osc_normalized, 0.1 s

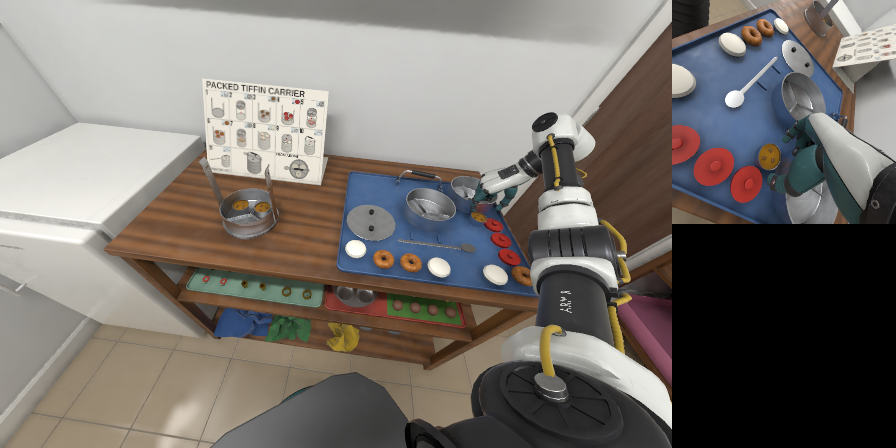R 381 -682 72, -2 -19 -98, 52 84 -18, 35, tips 15 12 124, 15 81 125, 7 43 74, -10 41 67, -21 39 60. Base. Head -25 40. Camera 135 -42 507, 60 -32 -73, -42 -91 6

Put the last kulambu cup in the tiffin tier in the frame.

[-0.006, 0.000, -0.055, 0.000, 0.000, 0.000, 0.28, 0.000, 0.000, 0.000, 0.000, 0.000, 0.000, 0.000, 0.000, 0.000, 0.000, 0.000, 0.000, 0.000, 0.000, 0.000, 0.000, 0.000, 0.000, 0.000, 0.000]
